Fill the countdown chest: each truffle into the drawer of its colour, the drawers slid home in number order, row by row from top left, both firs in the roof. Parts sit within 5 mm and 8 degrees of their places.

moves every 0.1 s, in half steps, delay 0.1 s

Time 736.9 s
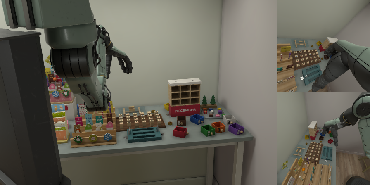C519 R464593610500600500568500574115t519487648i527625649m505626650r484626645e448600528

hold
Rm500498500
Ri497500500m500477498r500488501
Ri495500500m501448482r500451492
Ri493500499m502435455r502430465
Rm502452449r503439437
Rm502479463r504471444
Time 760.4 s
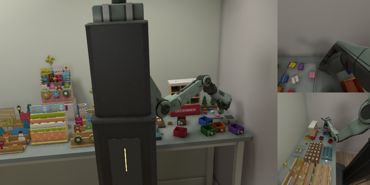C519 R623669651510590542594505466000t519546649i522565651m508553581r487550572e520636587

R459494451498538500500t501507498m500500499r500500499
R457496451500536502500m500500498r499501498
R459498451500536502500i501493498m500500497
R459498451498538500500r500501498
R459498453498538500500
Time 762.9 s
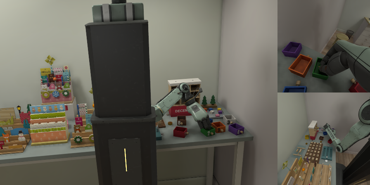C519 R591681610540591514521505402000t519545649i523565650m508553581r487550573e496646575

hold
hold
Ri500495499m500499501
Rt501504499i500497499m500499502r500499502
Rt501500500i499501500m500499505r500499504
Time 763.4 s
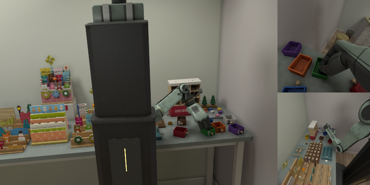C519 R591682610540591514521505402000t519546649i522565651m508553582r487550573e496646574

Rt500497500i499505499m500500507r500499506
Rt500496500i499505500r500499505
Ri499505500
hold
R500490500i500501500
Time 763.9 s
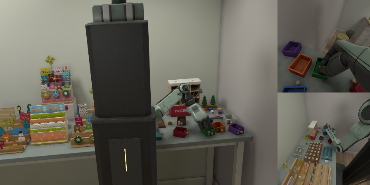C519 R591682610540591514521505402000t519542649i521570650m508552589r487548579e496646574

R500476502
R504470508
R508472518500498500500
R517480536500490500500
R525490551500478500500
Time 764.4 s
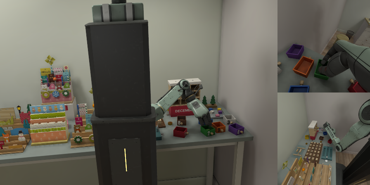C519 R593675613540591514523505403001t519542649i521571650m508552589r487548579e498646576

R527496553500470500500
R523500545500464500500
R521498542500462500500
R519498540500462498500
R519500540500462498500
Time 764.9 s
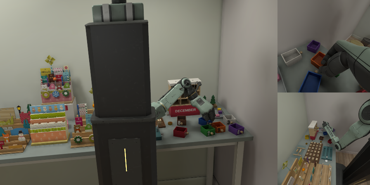C519 R599675627533591525552505414001t519542649i521571650m508552589r487548579e500645579

R521502540500462498500
R521502540500462498500
R521500540500462498500
R521500540500462498500
R521502540500462498500
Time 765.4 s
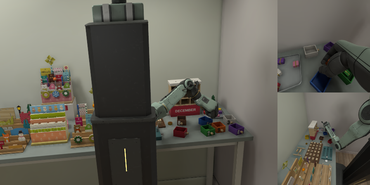C519 R605675639523591535579503439001t519542649i521571650m508552589r487548579e502644579

R521502540500462500500
R523500539502462500500
R523500539502462498500
R521502538500462498500
R521500540502462498500
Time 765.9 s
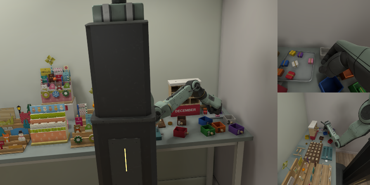C519 R610675650510591540596502471001t519542649i521571650m508552589r487548579e507643581

R523500541502462498500
R523502541500462498500
R523502539500462498500
R521500540502462500500
R521500542502464500500
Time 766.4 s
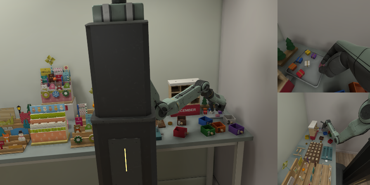C519 R616676662496591541600501507001t519542649i521571650m508552589r487548579e516638584

R523502543502464498500
R523502545502464498500
R525500549502470500500
R527500551500480500500
R517500536500490498500
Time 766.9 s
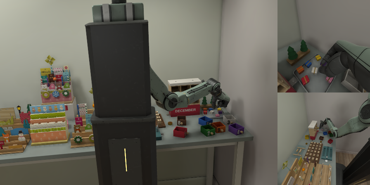C519 R622676675484591539592501538001t519542649i521571650m508552589r487548579e531629591

R504500514
R500500500502500500500
hold
hold
hold
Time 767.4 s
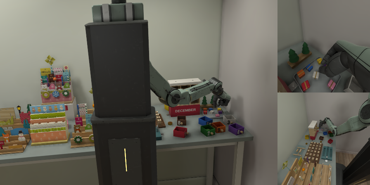C519 R624676678483591539591500541001t519542649i521571650m508552589r487548579e535625594

hold
R476510501
R458522501
R464532503
R482530502
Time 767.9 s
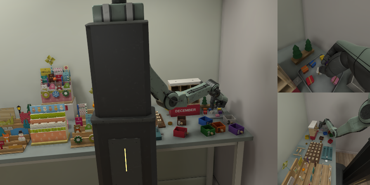C519 R618679678483591539591500541001t519542649i521571650m508552589r487548579e531628593

R494520500
hold
hold
hold
hold
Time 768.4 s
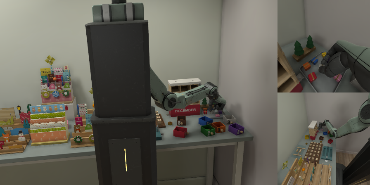C519 R617682678483591539591500541001t519542649i521571650m508552589r487548579e529629592

Rt500502500i500498500
Rt500505500i501495500
hold
Rt500505500i501494500
Rt499505500i500495500
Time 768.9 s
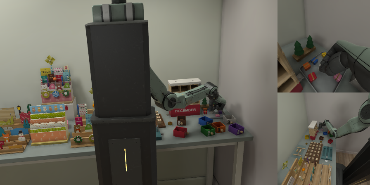C519 R617682678483591539591500541000t520546649i522567651m508552589r487548579e529629592

Ri500498500
Rt500503499i501495498m500500499
Rt500505497i501493497m500500496r500500497
Ri501494497r500500496
Rm500500496
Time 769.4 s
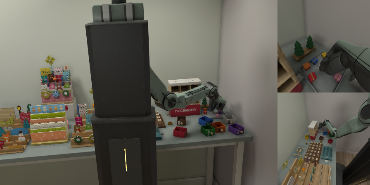C519 R617682678483591539591500541000t520545649i523562650m508553587r487548578e529629592

R500500500m500500496r500500496
R502488498m500500496
R504472492t500508498i500498498m500500496r500500497
R513462472500504500500t500506498i500500499r500501498
R521460451498512500500m500500499r500502499
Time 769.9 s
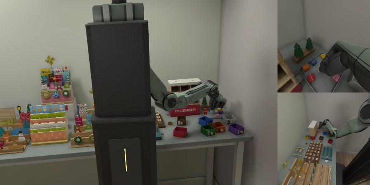C519 R618678677483591539592500540000t519544649i523561650m508553581r487548573e529629592

R527464441500522500500m500500501
R528472435500530500500r500501501
R528478435500532500500
R528480435500532500500t501507498i500499499
R530482433500532500500t501508498m500500499r500500499
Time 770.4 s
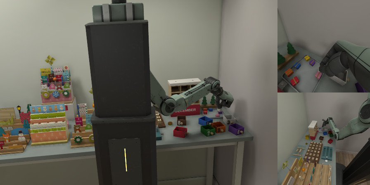C519 R626670659493591542599500517000t519543649i523561650m508553581r487550573e526633586

R528486435498532500500t501509498i501498498
R527492441498528500500i501497498m500501498r500501498
R521500453498522500500m500501498r500501498
R515514468500514500500t500508498i500498499
R510524480500508500500t500507498i500499499
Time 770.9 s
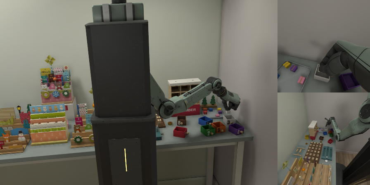C519 R633668644504591542600500491000t520543649i523560650m508554579r487551570e525635582

R504518492i499500499m500499501r500499501
R500506500i500500499m500499502r500499502
Ri500500499
Ri500500499m500500502
R500502500
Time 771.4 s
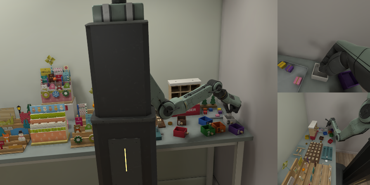C519 R634671642505591542599500489000t519543649i523560650m508553581r487550572e524636581

R500522500
R502544500
R502544500500502500500
R500532500
R498518500
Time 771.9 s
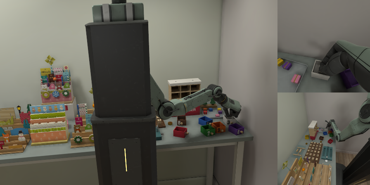C519 R634679642505591542599500488000t519543649i523560650m508553582r487550572e524636580

hold
hold
hold
Rt501506499i500502500m500500501r500499502
Rt501503499i499509502m500500504r500499504
Rt500500499i498511501m500500507r500499506
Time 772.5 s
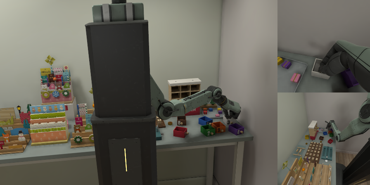C519 R634681642505591542599500488000t519544649i523561650m508553582r487549573e524636580

Rt500498500i498513502m500500507r500499506
Rt500496500i499509500m500500504
Rt500498500i500502499
hold
Rt500499500i500498499
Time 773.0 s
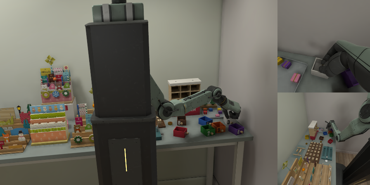C519 R634681642505591542599500488000t520542649i521571650m508553589r487548580e524636580

R500494500i500499500
R500484500
R500476502
R500472504
R496476520502498500500
R493486546506498500500
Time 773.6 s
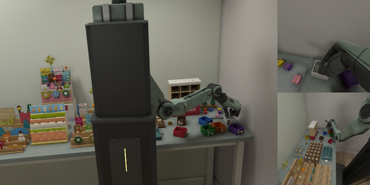C519 R634676642505591542599500488000t520542649i521570650m508553589r487548580e524636581

R490496566512498498500
R486504580518496498500
R486506584520496498500
R486506584522496497500
R488506576518498500500
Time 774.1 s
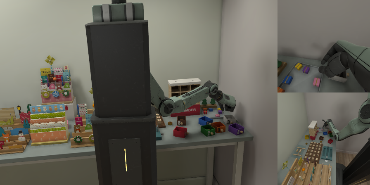C519 R631675661505585552600500491001t520542649i521570650m508553589r487548580e524634586

R490506562514498500500
R491504542
R496500518
R500498504502500500500
hold
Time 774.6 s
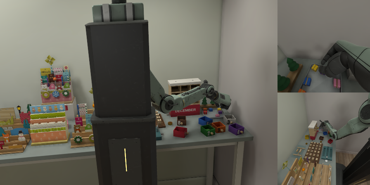C519 R629676676504579561600500493001t520542649i521570650m508553589r487548580e525632591

hold
hold
Rt500498500i500502500
Rt500495500i500505500
Rt500492500i499509500
Rt500491500i499510500
